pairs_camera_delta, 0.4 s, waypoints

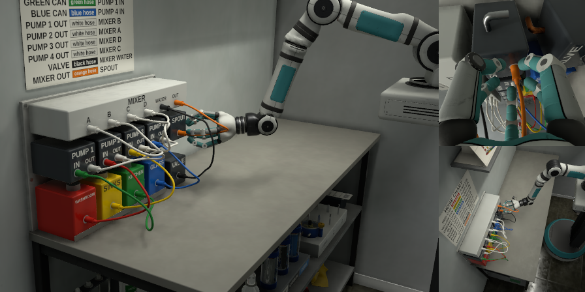R -95 -53 1694, -100 10 -1, 8 74 -67, 42, tips 0 -29 146, 28 -9 147, 17 24 147, -17 23 146, -27 -9 146. Base. Camera 641, 3 -96 -29

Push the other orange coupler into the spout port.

position x=+44 y=-29 z=+30 rotation rx=+0.0 ry=+0.0 rz=-0.1 grip=+6 thumb thumb_x=+0 thumb_y=-4 thumb_z=+1 index index_x=+3 index_y=-1 index_z=+0 middle middle_x=+2 middle_y=+3 middle_z=+0 ring ring_x=-2 ring_y=+4 ring_z=+1 little little_x=-4 little_y=-1 little_z=+1 | base forward=+0 left=+0 turn_left=+0.0
